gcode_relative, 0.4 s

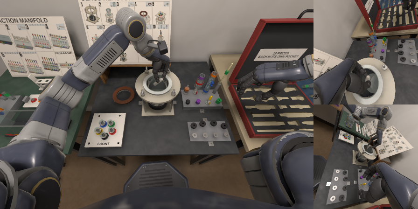R 322 -342 239, -1 0 -100, 56 83 0, 36, tips 15 22 124, 23 72 126, 6 72 125, -10 40 66, -22 39 60. L 475 -52 184, -24 6 -97, -59 79 20, 2, tips 15 -36 124, 16 -60 125, 7 -45 63, -10 -43 56, -22 -42 51. Base. Camera 102 -7 569, 53 -4 -84, -8 -100 0

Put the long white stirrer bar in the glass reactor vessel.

T1 G91 G1 X0.0 Y0.0 Z0.0 A0.0 B0.0 C0.0 S35.7
T2 G91 G1 X0.7 Y0.1 Z-71.8 A0.0 B0.0 C0.0 S0.0
T2 M100 (thumb) -0.4 4.1 1.5
T2 M100 (index) -0.5 -4.0 1.0
T2 M100 (middle) 0.1 0.1 1.2
